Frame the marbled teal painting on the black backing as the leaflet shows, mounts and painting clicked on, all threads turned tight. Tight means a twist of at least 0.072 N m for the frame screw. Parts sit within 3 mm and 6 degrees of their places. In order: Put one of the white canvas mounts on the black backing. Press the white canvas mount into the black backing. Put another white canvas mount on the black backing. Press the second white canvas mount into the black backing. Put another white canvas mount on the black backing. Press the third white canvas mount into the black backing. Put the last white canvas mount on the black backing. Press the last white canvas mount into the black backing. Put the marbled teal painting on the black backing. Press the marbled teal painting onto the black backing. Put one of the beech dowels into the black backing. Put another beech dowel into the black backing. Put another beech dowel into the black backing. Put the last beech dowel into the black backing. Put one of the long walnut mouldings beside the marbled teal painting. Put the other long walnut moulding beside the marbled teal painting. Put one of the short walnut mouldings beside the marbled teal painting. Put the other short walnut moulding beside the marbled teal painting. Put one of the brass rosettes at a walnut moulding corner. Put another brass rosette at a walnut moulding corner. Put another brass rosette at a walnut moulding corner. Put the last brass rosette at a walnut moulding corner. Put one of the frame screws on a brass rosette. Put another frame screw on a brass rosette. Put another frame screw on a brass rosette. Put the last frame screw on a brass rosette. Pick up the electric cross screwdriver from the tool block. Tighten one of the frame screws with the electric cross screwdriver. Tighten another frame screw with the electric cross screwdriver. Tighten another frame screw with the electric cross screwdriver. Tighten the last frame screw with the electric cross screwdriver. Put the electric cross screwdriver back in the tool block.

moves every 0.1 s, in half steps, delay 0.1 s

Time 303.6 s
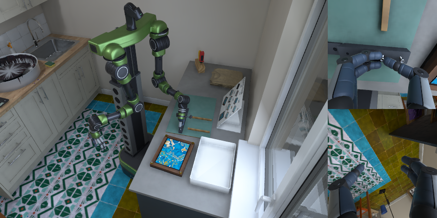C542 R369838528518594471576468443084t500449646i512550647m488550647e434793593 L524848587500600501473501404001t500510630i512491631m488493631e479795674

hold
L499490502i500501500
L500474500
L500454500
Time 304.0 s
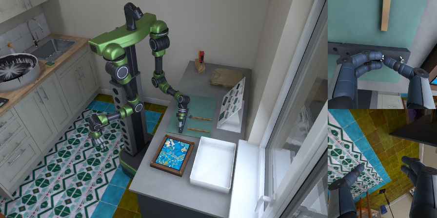C542 R369838528518594471576468443084t500449646i512550647m488550647e434793593 L524848587500600501473501404002t500511629i512491631m488493630e479795674

L500442500
L499444502i500501499
L499462502
hold
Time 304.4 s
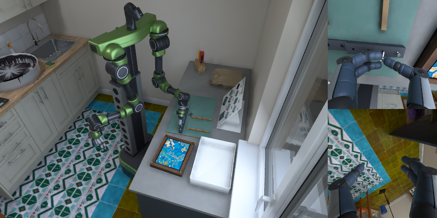C542 R369838528518594471576468443084t500449646i512550647m488550647e434793593 L524839587500600500473500404002t500511629i512491631m488492630e479795673

hold
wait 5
L498500499
hold
hold
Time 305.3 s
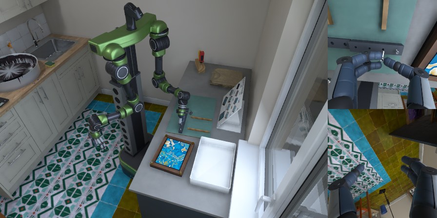C542 R369838528518594471576468443084t500449646i512550647m488550647e434793593 L524838587500600501473501404002t500511629i512491631m488492630e479795673

hold
hold
L509486476
L523476447503498499500
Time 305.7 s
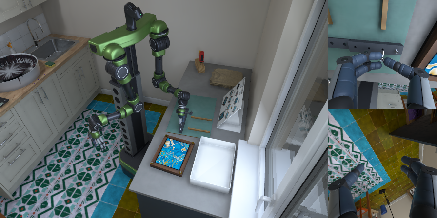C542 R369838528518594471576468443084t500449646i512550647m488550647e434793593 L524838586500600501473501404002t500511629i512491631m488492630e480795672

L538474410505498498500
L548482383507498499500
L554488366507500499500
L558490357507500499500
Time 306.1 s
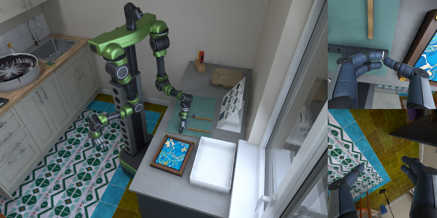C542 R369838528518594471576468443084t500449646i512550647m488550647e434793593 L530835570500600504474504404002t500511629i512491631m488492630e490795657

L558490357
L557492361504500500500
L549502382504500500500
L538512405504500500500
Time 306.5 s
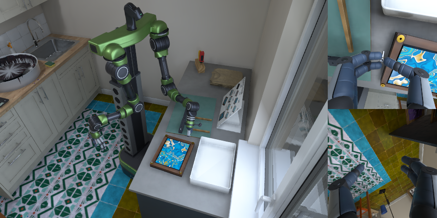C542 R369838528518594471576468443084t500449646i512550647m488550647e434793593 L538834551500600507474507404002t500511629i512491631m488492630e499791640

L523512442
L511508472
hold
hold
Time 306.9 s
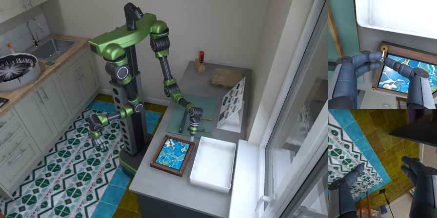C542 R369838528518594471576468443084t500449646i512550647m488550647e434793593 L542836541500600509474509404002t500511629i512491631m488492630e505785628

hold
hold
L502514501
L502526501
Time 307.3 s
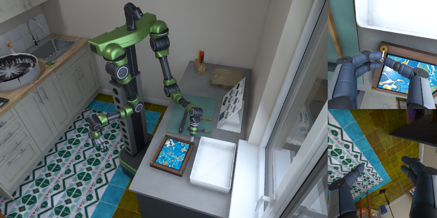C542 R369838528518594471576468443084t500449646i512550647m488550647e434793593 L542836541500600509474509404002t500511629i512491631m488492630e505785628

L502532501503500499500
L500528500
L499522502
L499520502
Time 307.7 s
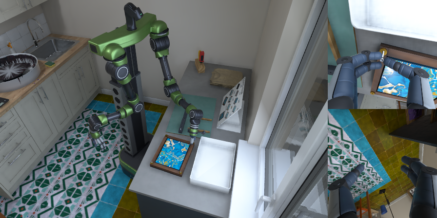C542 R369838528518594471576468443084t500449646i512550647m488550647e434793593 L542841540501599510474510404002t500511629i512491631m488492630e505785627

L499520502
L499520502
L499520502
L499518502t500495500i500505500m500504500
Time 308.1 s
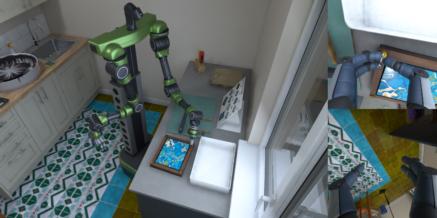C542 R369838528518594471576468443084t500449646i512550647m488550647e434793593 L542844540501599510474510404001t500510629i512491630m488492630e505785627

hold
L500508504
Lt500499500i500501500m500500501
Lm500501500
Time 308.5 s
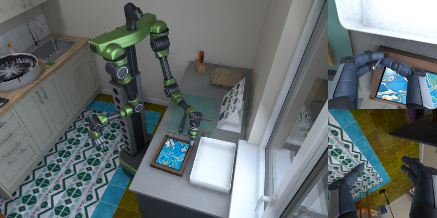C542 R369838528518594471576468443084t500449646i512550647m488550647e434793593 L542846541501599510474510404000t500506629i512495631m488495630e505785627

L499498502
hold
L499498502
Lt500501500i500499500m500499500
Lt500504500i500496500m500495500
Lt500507500i500492500m500492500
Lt500508500i500492500m500492500
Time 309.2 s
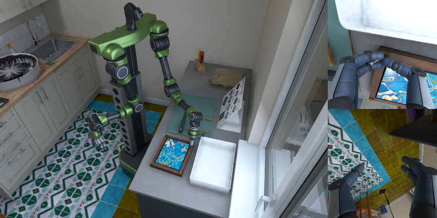C542 R369838528518594471576468443084t500449646i512550647m488550647e434793593 L543846541501599510474510404000t500508629i512493631m488493630e505785627

Lm500494500
hold
Lt500501500
hold
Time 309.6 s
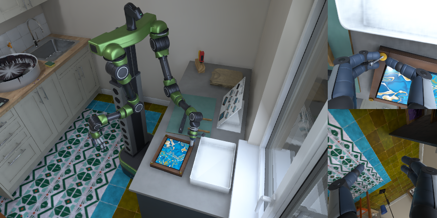C542 R369838528518594471576468443084t500449646i512550647m488550647e434793593 L543846541501599510474510404012t500515630i512486631m488486630e505785627

L499490502
L499474502
L499458502
L498448504
L501452503
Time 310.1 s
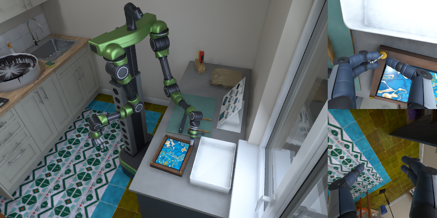C542 R369838528518594471576468443084t500449646i512550647m488550647e434793593 L542844541501599510474510404012t500515630i512486631m488486630e505785628

hold
L501484503
hold
hold
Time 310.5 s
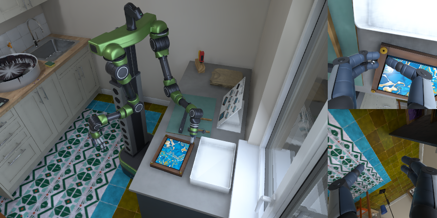C542 R369838528518594471576468443084t500449646i512550647m488550647e434793593 L543838541501599510474510404012t500515630i512486631m488486630e505785627

hold
hold
hold
hold
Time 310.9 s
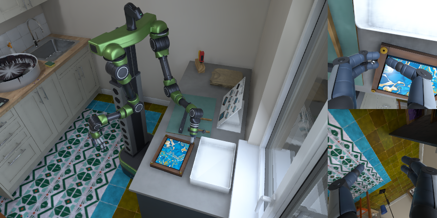C542 R369838528518594471576468443084t500449646i512550647m488550647e434793593 L543838541501599510474510404012t500515630i512486631m488486630e505785627

L498498504
hold
hold
hold
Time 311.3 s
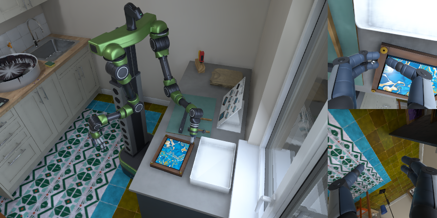C542 R369838528518594471576468443084t500449646i512550647m488550647e434793593 L543838541501599510474510404012t500515630i512486631m488486630e505785628

L498502499499500502500
L498506495500500504500
L498510490499500506500
L499510488499500506500
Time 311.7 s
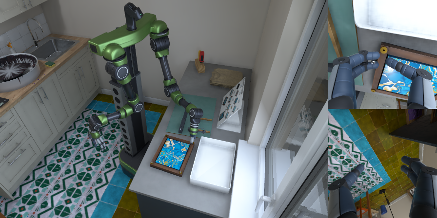C542 R369838528518594471576468443084t500449646i512550647m488550647e434793593 L542838540500599510474510404012t500515630i512486631m488486630e506785627

L498512490499500506500
L498510490501500507500
L496512489501500507500
L496510489499500506500
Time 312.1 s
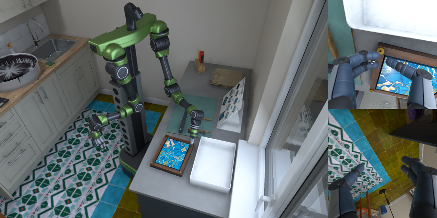C542 R369838528518594471576468443084t500449646i512550647m488550647e434793593 L542840539496599511473509404012t500515630i512486631m488486630e507784625

L496508494499500506500
hold
L500500500
hold
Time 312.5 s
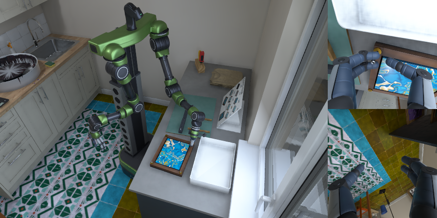C542 R369838528518594471576468443084t500449646i512550647m488550647e434793593 L542842537493599511473508404012t500515630i512486631m488486630e508782623

hold
hold
L497500501
L497504501
L497508501
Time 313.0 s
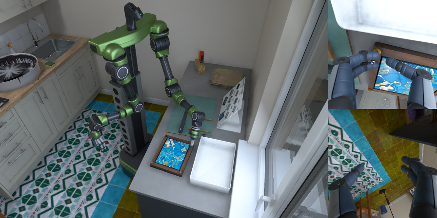C542 R369838528518594471576468443084t500449646i512550647m488550647e434793593 L542842537493599511473508404012t500515630i512486631m488486630e508782623

L499510502
L499512502
L499512502498500499500
L499514502
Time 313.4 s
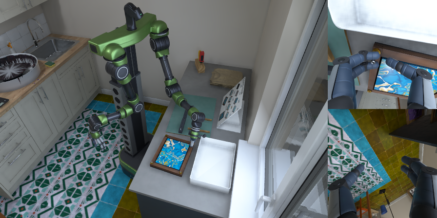C542 R369838528518594471576468443084t500449646i512550647m488550647e434793593 L541843537493599511473508404012t500515630i512486631m488486630e508782623

L499514502
L499514502
L499512502
L499508502
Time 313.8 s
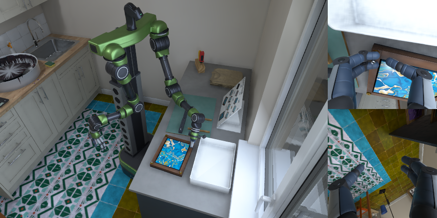C542 R369838528518594471576468443084t500449646i512550647m488550647e434793593 L541846537493599510473508404012t500515630i512486631m488486630e508782623

hold
hold
hold
L501500507
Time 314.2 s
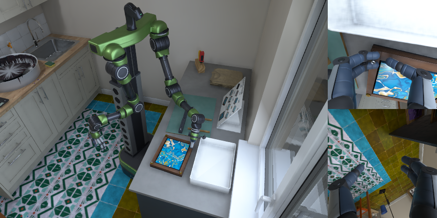C542 R369838528518594471576468443084t500449646i512550647m488550647e434793593 L541847537493599510473508404012t500515630i512486631m488486630e508782623

L502500510
L501500512
L502498510
L502498510
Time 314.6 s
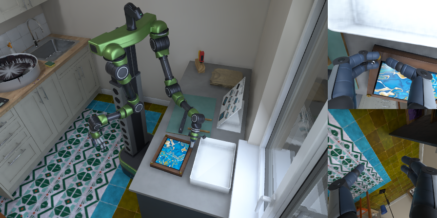C542 R369838528518594471576468443084t500449646i512550647m488550647e434793593 L542847537493599510473508404012t500515630i512486631m488486630e508783624

L503498512
L503498512
L503496512
L500484509
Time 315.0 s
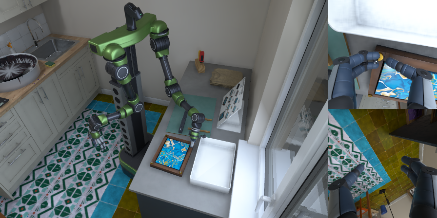C542 R369838528518594471576468443084t500449646i512550647m488550647e434793593 L542847539493599510473508404012t500515630i512486631m488486630e508783625

L499470506
L500456504
L500450504
L498460504
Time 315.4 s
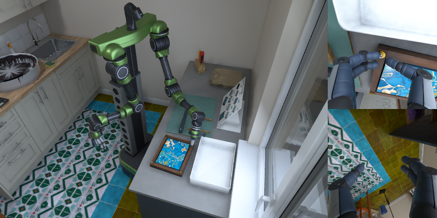C542 R369838528518594471576468443084t500449646i512550647m488550647e434793593 L542843540493599510473508404012t500515630i512486631m488486630e507784626

L499476502
hold
hold
hold
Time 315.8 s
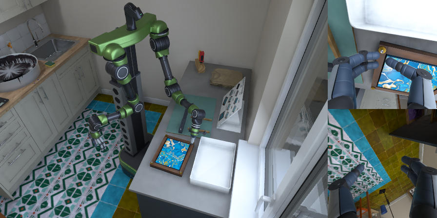C542 R369838528518594471576468443084t500449646i512550647m488550647e434793593 L542839540493599510473508404012t500515630i512486631m488486630e507784626

hold
L486496524499500497500t500501500i500499500m500499500
L473496549497500496500
L454496580494500495500
L442496601494500495500
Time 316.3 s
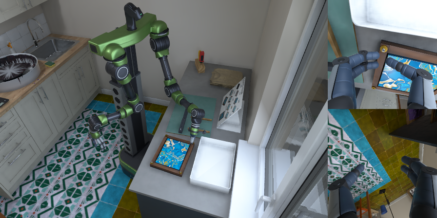C542 R369838528518594471576468443084t500449646i512550647m488550647e434793593 L540838543494599509473507404013t500516630i512486631m488485630e504787632

L434496613492500494500
L431496618492500494500
L432496616492500494500
L436496613494500495500
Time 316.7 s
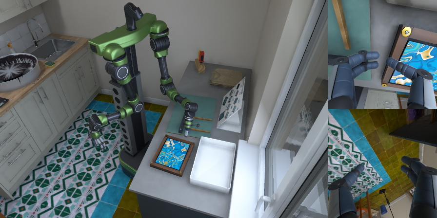C542 R369838528518594471576468443084t500449646i512550647m488550647e434793593 L531838560498600504474503404014t500516630i512485631m488485630e492794651

L442496599493500497500
L453498582495500497500
L468498554
hold
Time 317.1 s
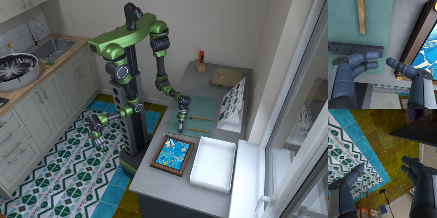C542 R369838528518594471576468443084t500449646i512550647m488550647e434793593 L523838574500600501474501404014t500516630i512485631m488485630e485795664

hold
hold
hold
L501516503
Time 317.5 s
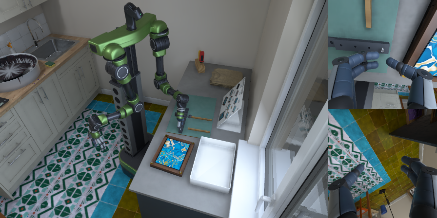C542 R369838528518594471576468443084t500449646i512550647m488550647e434793593 L521837577500600500474500404014t500516630i512485631m488485630e483795668

L501532503
L501546503
L501548503
L499544502
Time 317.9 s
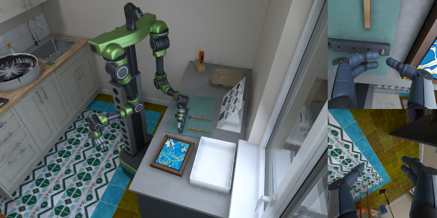C542 R369838528518594471576468443084t500449646i512550647m488550647e434793593 L521841577500600500474500404014t500516630i512485631m488485630e483795668

L499534502
L499522502
hold
hold
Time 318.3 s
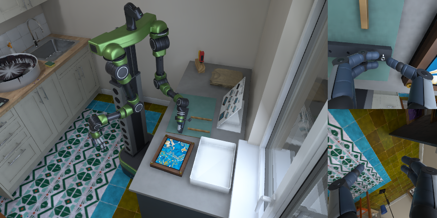C542 R369838528518594471576468443084t500449646i512550647m488550647e434793593 L521847577500600500474500404014t500516630i512485631m488485630e482795669

hold
hold
Lt500495500i500505500m500505500
hold
Lt500495500i500505500m500505500
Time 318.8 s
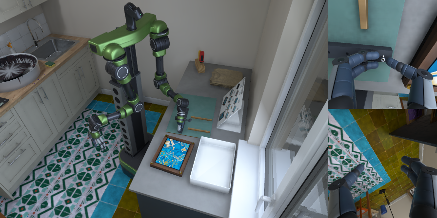C542 R369838528518594471576468443084t500449646i512550647m488550647e434793593 L521848577500600500474500404010t500514630i512487631m488487631e482795669

Lt500495500i500505500m500505500
Lt500495500i500505500m500505500
Lt500500499i500500499m500505500
Lt500499499i500501499m500500499
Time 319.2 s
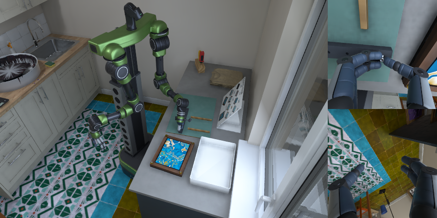C542 R369838528518594471576468443084t500449646i512550647m488550647e434793593 L521848577500600500474500404001t500510630i512491632m488493631e482795669

Lm500498500
L499490502
L499474502
L499454502
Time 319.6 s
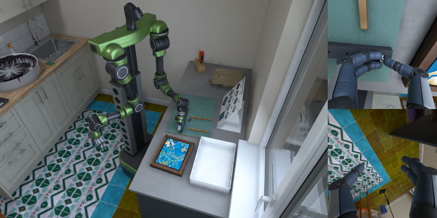C542 R369838528518594471576468443084t500449646i512550647m488550647e434793593 L521847577500600500474500404002t500510630i512491631m488492630e482795669

L499442502
L500444500
L500462500
hold
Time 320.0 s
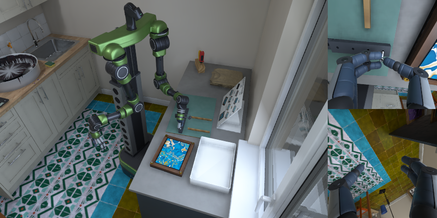C542 R369838528518594471576468443084t500449646i512550647m488550647e434793593 L521839578500600500474500404002t500510630i512491631m488492630e483795668

hold
hold
hold
L476492489503502499500
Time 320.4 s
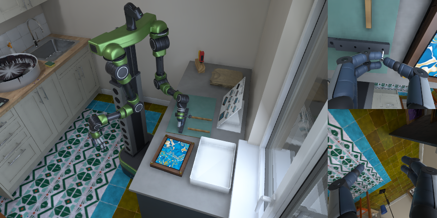C542 R369838528518594471576468443084t500449646i512550647m488550647e434793593 L521838577500600500474500404002t500510630i512491631m488492630e483795668

L452486475504506500500
L423484457505510498500
L402488445507512499500
L388490438507514499500
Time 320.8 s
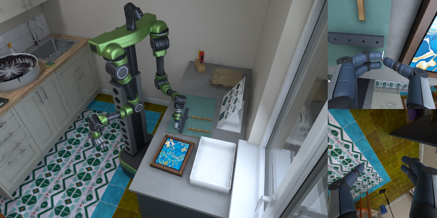C542 R369838528518594471576468443084t500449646i512550647m488550647e434793593 L512836572501600503470503405002t500510630i512491631m488492630e484795666

L387492436507514499500
L398498443506512501500
L419502455504510500500
L447504473
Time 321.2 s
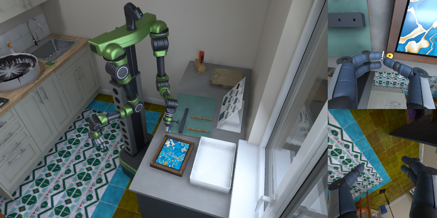C542 R369838528518594471576468443084t500449646i512550647m488550647e434793593 L497836564502600507464507407002t500510630i512491631m488492630e486795660

L473504487502504501500
L488500497
hold
hold
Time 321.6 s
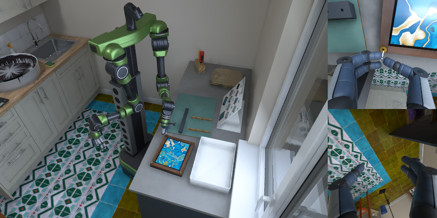C542 R369838528518594471576468443084t500449646i512550647m488550647e434793593 L492836561502600508462508408002t500510630i512491631m488492630e486795657

hold
L499514502
L499526502502500501500
L499534502
L499528502
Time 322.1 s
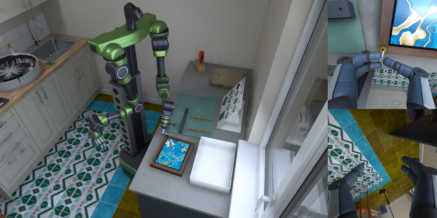C542 R369838528518594471576468443084t500449646i512550647m488550647e434793593 L492838561502600509462509408002t500510630i512491631m488492630e486795657

L501524503
L501520503
L499520502
L499520502
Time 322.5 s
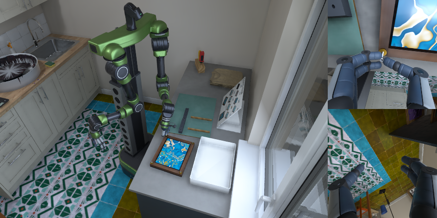C542 R369838528518594471576468443084t500449646i512550647m488550647e434793593 L492842561501600509462509408002t500510630i512491631m488492630e486795657

L499520502
L499518502
L499514502
hold
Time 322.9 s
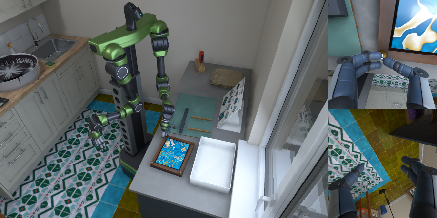C542 R369838528518594471576468443084t500449646i512550647m488550647e434793593 L492845561501600509462509408002t500510630i512491631m488492630e486795657

hold
hold
hold
Lt500499500
Lt500499500i500501500
